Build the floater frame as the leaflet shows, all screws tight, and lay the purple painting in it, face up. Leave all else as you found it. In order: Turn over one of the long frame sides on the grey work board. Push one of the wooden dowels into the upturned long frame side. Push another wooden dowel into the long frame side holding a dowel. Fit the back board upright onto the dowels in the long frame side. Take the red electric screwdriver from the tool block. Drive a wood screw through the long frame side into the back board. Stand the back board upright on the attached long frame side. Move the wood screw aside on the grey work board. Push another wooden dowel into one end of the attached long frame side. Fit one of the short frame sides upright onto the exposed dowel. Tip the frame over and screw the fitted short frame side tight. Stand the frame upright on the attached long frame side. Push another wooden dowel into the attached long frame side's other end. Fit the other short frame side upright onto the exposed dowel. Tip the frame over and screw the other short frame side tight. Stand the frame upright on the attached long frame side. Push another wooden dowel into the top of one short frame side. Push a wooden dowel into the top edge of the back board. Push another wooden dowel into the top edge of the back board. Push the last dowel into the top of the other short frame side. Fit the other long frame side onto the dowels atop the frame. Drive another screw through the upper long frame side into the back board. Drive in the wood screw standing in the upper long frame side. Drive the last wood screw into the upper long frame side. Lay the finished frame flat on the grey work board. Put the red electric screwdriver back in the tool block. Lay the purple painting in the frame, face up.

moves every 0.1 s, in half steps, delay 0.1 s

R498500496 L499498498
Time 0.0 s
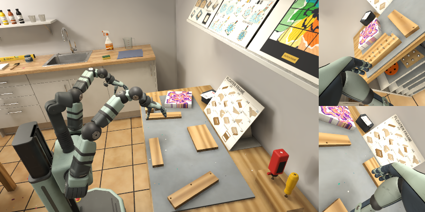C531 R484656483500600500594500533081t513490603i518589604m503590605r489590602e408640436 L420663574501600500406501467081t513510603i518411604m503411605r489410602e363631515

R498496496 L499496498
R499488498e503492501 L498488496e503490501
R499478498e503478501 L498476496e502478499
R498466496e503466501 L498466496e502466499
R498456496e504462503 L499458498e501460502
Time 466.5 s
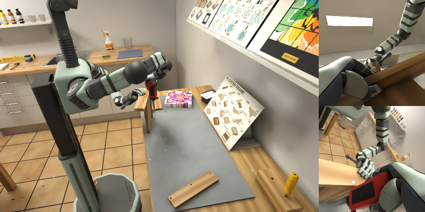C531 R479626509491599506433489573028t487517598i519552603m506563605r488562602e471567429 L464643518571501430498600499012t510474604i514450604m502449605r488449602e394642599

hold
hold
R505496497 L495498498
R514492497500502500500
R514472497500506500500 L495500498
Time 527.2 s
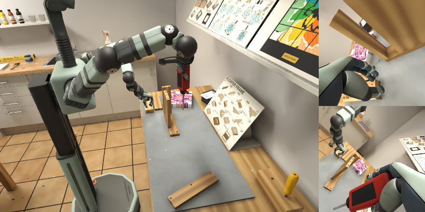C531 R515582446498599514505486599025t483518597i518551603m506561605r488561602e450549417 L471670536500600500421499439021t512477605i520443606m505445605r492466555e438577561

Lt500529499i495472498m500517467
Lt500526498i495477497m499510469
Lm500504480
Li497495498m501501491
Lm501501495
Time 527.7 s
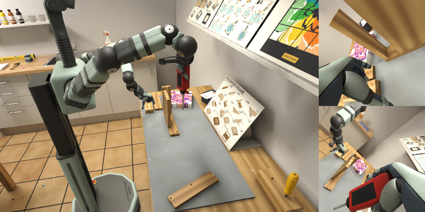C531 R515582446498599514504486599025t483518597i518551603m506561605r488561602e450549417 L471670536500600500421499439059t512509604i514411604m504464567r492466555e438577561

Lt500497501i498501500m501500496
L498500522500504500500t500493501i499502501e494492514
L500500550500508500500t500490498i499504501m500499499e484480538
L503500578500514500500t500488492i500507496e472478570
L504502600499518498500t500493493i500510492
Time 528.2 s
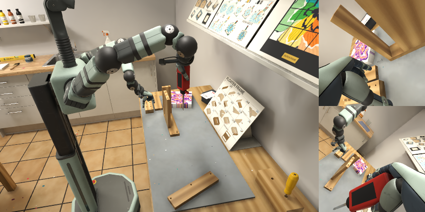C531 R515582446498599514504486599025t483518597i518551603m506561605r488561602e450549417 L472670543500600500419500442049t512501604i512417606m505464562r492466555e437574565

L506504613497520499500i500506493
L505504615497520499500t500499496i500503494
L507502614500520500500t500497498i500500501
L508500612500522500500t500493498i500504501m500500497r500500498
L508500612500522500500t500499500i500501500m500501500r500501500
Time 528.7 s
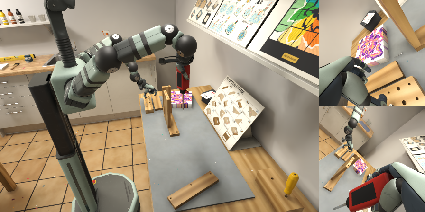C531 R515582447498599514504486599025t483518597i518551603m506561605r488561602e450549417 L474671572499600500410499457037t513494596i512426599m505463562r492466555e421573593

L508502612499522498500t500502500i500500497m500500501
L507504614499522498500
L507502614501522497500i500499498r500500501
L507518601501522497500e466534530
L506546583500524500500e492550518
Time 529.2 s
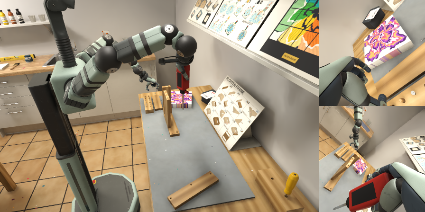C531 R515582446498599514504486599025t483518597i518551603m506561605r488561602e450549417 L478672601500600500403500475037t512495596i512426596m505463563r492467555e403576609

L502564554500520500500
L499564523500516500500
L499546503502510499500
hold
L496502497499500498500
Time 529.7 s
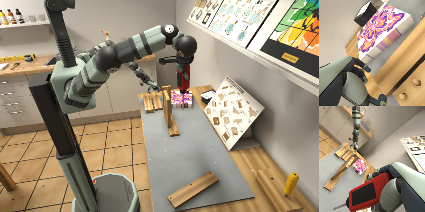C531 R515582447498599514504486599025t483518597i518551603m506561605r488561602e450549417 L479686611500600500401500489038t512495596i512427596m505463563r492466556e403587611

hold
Li500499501
L501504502t500503503i500496504
L505512504500498500500
L508520507500496500500t500503503
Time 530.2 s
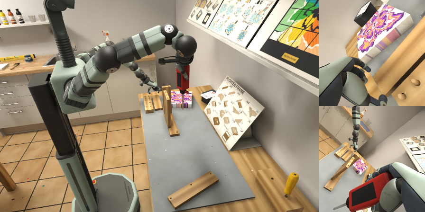C531 R515582446498599514504486599025t483518597i518551603m506561605r488561602e450549417 L479687611500600500401500489041t512497597i512424598m505463563r492466556e404588611

L508526507500496500500i500500501
L505528504
L499526503
L497522499
L497514499
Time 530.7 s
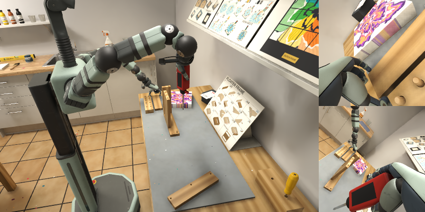C531 R515582446498599514504486599025t483518597i518551603m506561605r488561602e450549417 L481694612500600500401500486043t513499599i512423600m505463563r492466556e407593610

L498506501
L498502501
L497500499500498500500
hold
Ri498480489m498484494r503491498
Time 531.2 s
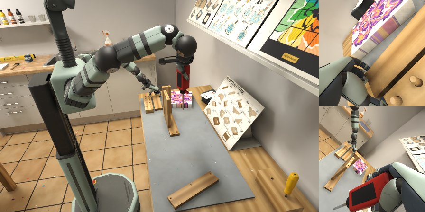C531 R515582446498599514504486599025t483518597i518551603m506561605r488561602e450549417 L481696612500600500401500486043t513499599i512423600m505463563r492466556e408595609

L497500499t500496495i500504495
L497502499t500495494i500505494
Ri497482491 L497504499t500495494i500505494
Lt500497497i501500500
Lt500498503i500504502m500500499r500500499
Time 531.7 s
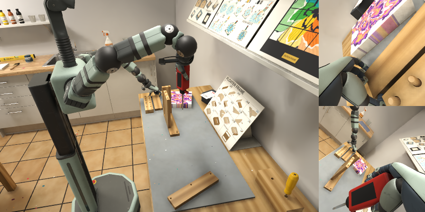C531 R515582446498599514504486599025t484518597i520550603m507561605r489561602e450549417 L481697612500600500401500486037t513494593i512427594m505463563r492466556e408595609

Ri496484492 L497498499t500495503i501508501m500500497r500500498
Lt501492502i501511499r500500497
Ri497482490 Li501510499m500500497
Ri500477488 Lt501491499i501509498m500500497r500500498
Lr500500498
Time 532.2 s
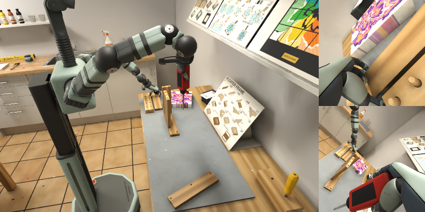C531 R515582446498599514504486599025t483518597i518551603m506561605r488561602e450549417 L481696612500600500401500486036t513494596i513428596m505463559r492466553e408595609

Ri498481490 Lm500500497r500500498
L497494499r500500498
L497474499
Ri499478489r502491498 L499452498m500500498r500499498
L498432496
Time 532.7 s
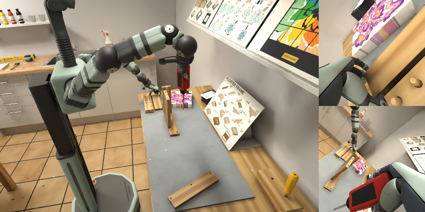C531 R515582447498599514504486599026t483518596i517551603m506561605r488561602e450549417 L481693612500600500401499486035t513493596i513428596m505463556r492466550e408594609

L498422496
Ri497483491 L498416496m500500498r500499498e476454506
L497418495
Ri496484492 L499420494
Ri495486493 L499420494
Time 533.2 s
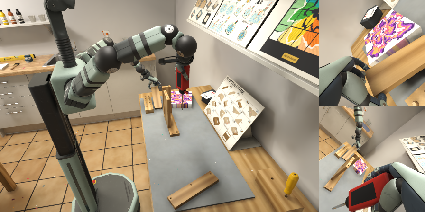C531 R515582446498599514504486599025t484518597i522549603m507561605r489561602e450549417 L481674611500600500401500486035t513493596i513428596m505463553r491465547e401581611

L499420494
Ri498481490 L501422488
Ri499478488 L501426477
L503438464
L505458454
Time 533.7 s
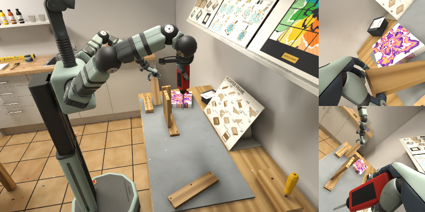C531 R515582446498599514504486599025t483518597i518551603m506561605r488561602e450549417 L481654607500600500401500486035t513493596i513428595m505463553r492465547e396570610

Ri498481490 L505478450
L505486450e518492488
L505490450
L505494450
L505496450
